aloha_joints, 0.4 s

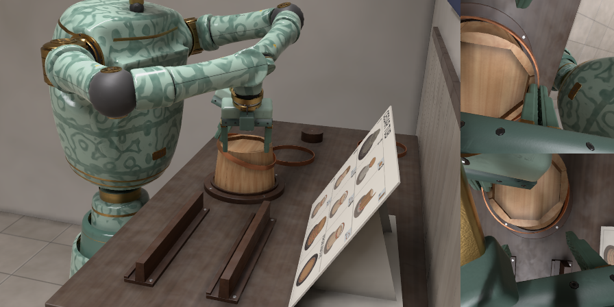R joints 101 32 -86 99 -105 100 95, 475 -73 148, -15 27 -95, 86 51 1, 85. L joints 115 14 -106 101 152 -87 28, 365 -8 136, -40 -10 -91, -88 -24 41, 2. Torso joints 264. Base. Camera 1056 -1100 586, -48 80 -36, 85 52 2
[2.010, 0.243, -1.844, 1.768, 2.657, -1.523, 0.487, 0.02, 1.767, 0.559, -1.506, 1.732, -1.841, 1.738, 1.666, 0.77, 0.264, 0.000, 0.000, 0.000]

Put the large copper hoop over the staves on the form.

[2.001, 0.243, -1.842, 1.756, 2.670, -1.532, 0.477, 0.14, 1.767, 0.559, -1.506, 1.731, -1.840, 1.738, 1.665, 0.77, 0.264, 0.000, 0.000, 0.000]
